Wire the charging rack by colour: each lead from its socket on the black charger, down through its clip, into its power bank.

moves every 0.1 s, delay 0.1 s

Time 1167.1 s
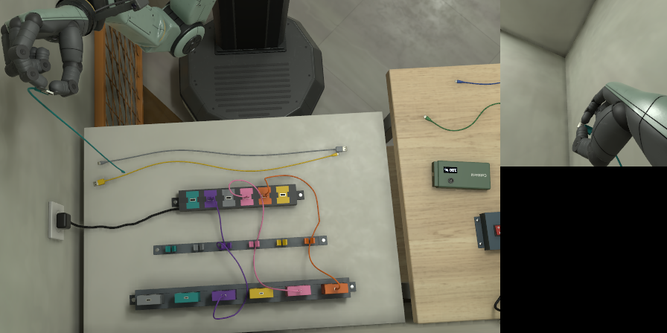C578 R428685316505493400451413503001t524540629i525567631m508554577r487551568e459798391

hold
hold
hold
hold
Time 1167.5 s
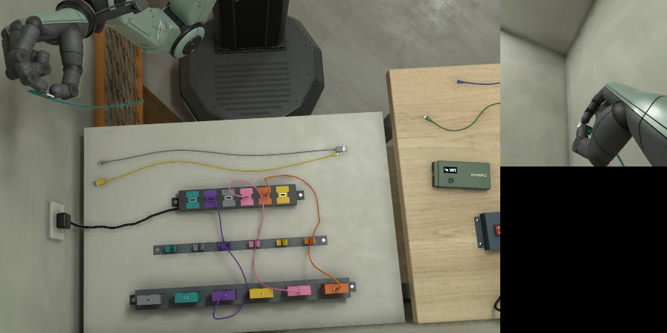C578 R428686313505494400451413503001t524540629i525567631m508554577r487551568e459798391

hold
hold
hold
hold
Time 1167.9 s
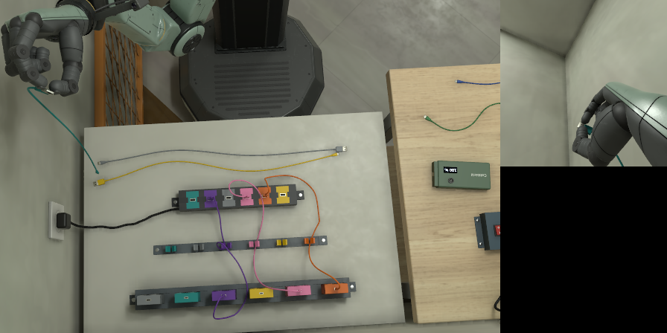C578 R428686314505494400451413503001t524540629i525567631m508554577r487551568e459798391

hold
hold
hold
hold
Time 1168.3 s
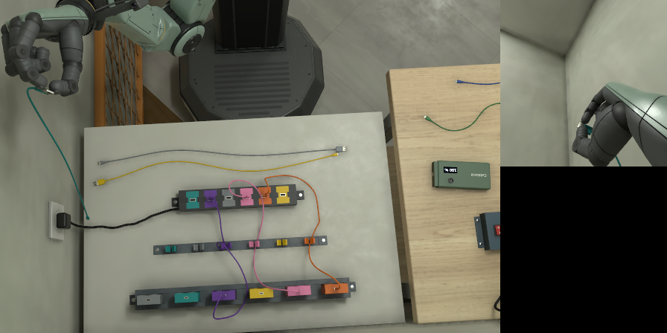C578 R428685314505494400451413503001t524540629i525567631m508554577r487551568e459798391

R504499508501498504500
R508497519502496508500
R512496530502495511500t500506498
R516498537502493514500t500507497i501495497
